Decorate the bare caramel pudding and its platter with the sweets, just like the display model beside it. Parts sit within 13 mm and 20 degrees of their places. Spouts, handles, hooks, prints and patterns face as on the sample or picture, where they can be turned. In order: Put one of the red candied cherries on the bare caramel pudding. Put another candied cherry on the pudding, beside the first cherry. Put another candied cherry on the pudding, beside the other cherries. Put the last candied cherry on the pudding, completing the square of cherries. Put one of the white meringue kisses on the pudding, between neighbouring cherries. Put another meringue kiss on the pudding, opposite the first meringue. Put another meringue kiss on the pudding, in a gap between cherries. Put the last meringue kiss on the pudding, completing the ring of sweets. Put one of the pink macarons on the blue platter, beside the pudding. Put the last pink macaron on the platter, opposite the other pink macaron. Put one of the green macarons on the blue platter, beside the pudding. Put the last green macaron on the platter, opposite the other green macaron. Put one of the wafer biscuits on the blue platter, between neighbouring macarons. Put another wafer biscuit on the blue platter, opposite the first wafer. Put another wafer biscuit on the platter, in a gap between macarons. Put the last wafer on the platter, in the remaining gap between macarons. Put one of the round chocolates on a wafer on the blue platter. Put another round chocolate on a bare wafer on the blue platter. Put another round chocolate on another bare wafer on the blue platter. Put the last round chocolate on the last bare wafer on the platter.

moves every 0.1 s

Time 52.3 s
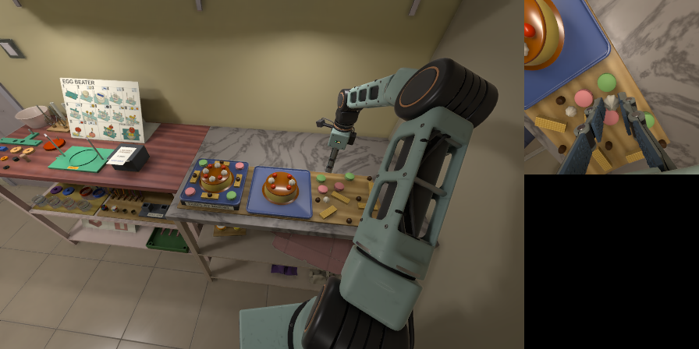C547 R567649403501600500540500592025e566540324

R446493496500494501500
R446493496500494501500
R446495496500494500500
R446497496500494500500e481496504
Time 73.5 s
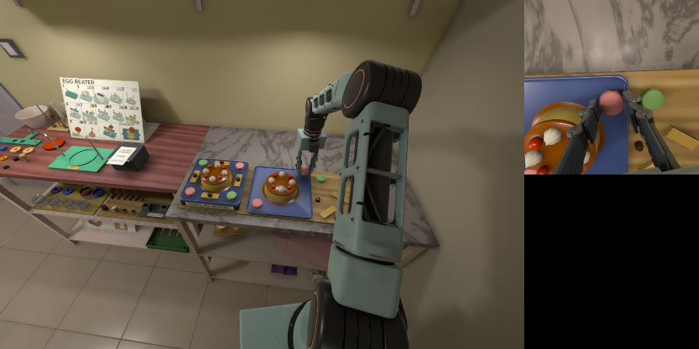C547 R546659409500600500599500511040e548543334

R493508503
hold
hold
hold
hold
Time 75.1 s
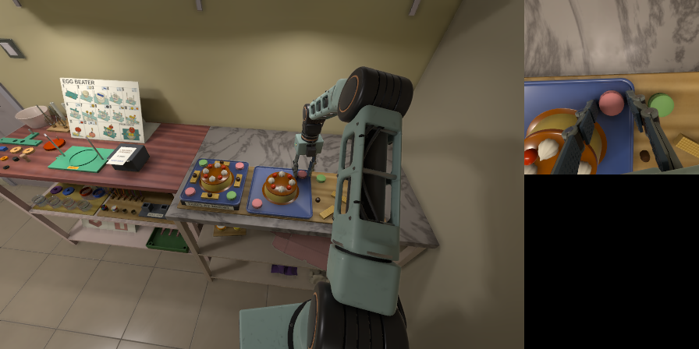C547 R545664409500600500599500511050e548546336

R501489500
R505482499
R511479497
R523483494
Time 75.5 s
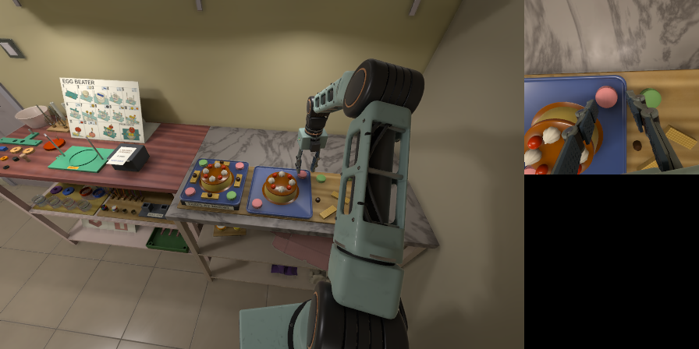C547 R548657408500600500599500511050e549542333

R533492492
R537499492
R534504492
R524508494
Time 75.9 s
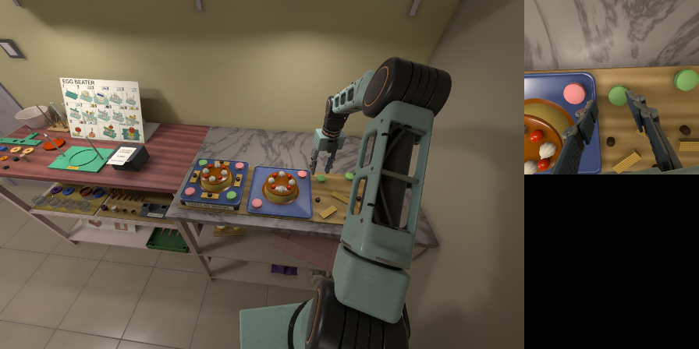C547 R563657405500600500599500511050e556541330

R513511497e510506500
R505508499
hold
hold
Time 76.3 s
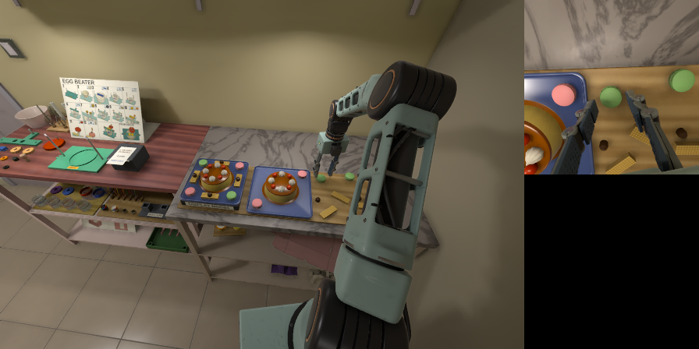C547 R565659404500600500599500511050e558542330

hold
R500508501
R500515501
R500516500
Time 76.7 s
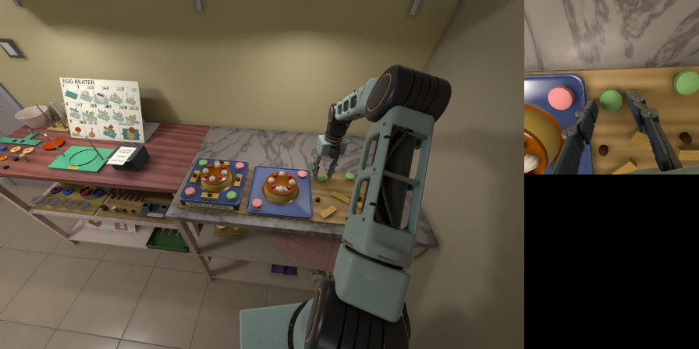C547 R565663404500600500599500511051e558544331

R500511500
R500506500
R500503500
R500501500
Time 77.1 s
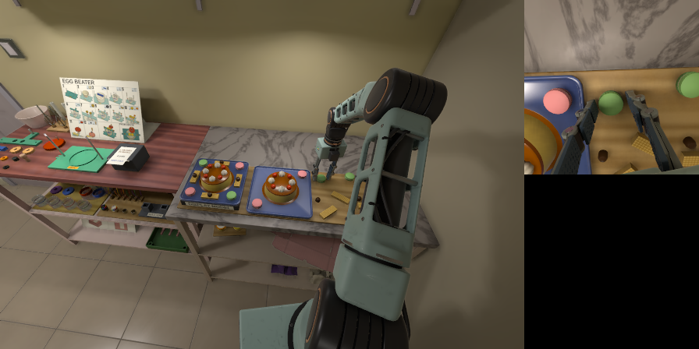C547 R565666404500600500599500511050e559546332

R500501500500500500489
hold
hold
hold
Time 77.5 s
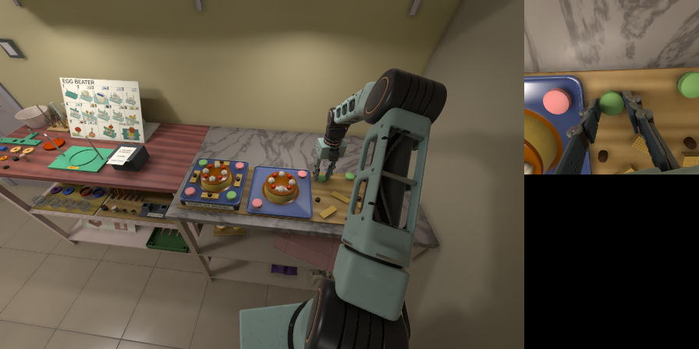C547 R565666404500600500599500511040e559546332

hold
hold
R499493500
R498485500
R491476501
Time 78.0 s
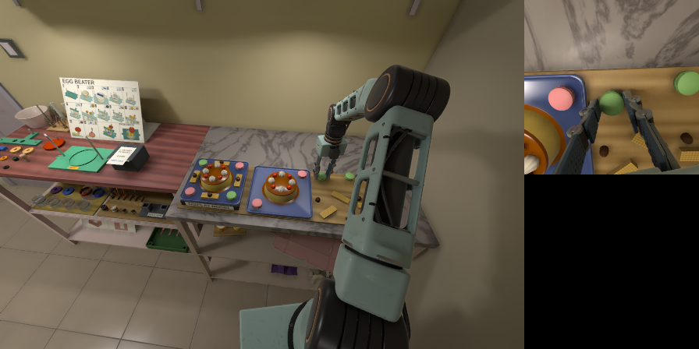C547 R564662404500600500599500511040e558544331

R483471503
R470471505
R460475506
R452480507
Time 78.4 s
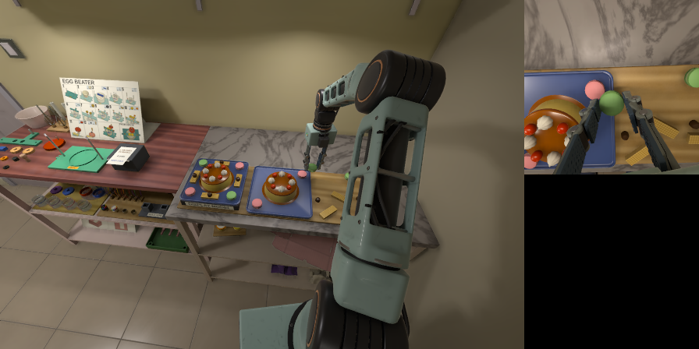C547 R550650407500600500599500511040e551538329

R450484507
R450489508
R450491508
R449495508
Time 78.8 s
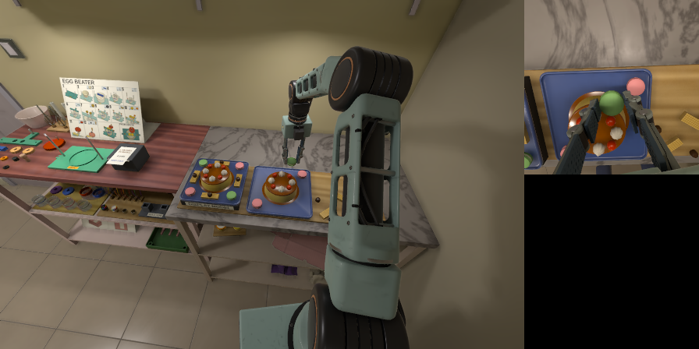C547 R528645410500600500599500511040e541537331

R449498508
R449505507
R452513507
R461524506
